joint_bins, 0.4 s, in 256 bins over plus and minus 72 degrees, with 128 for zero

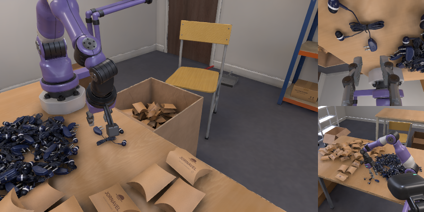R joints 10 33 99 -16 77 -159, 243 -17 809, -48 15 -86, -29 -96 0, 31. Camera 715 -288 1171, -58 63 -52, 73 68 1

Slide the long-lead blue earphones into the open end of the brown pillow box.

128 128 129 129 127 127 95
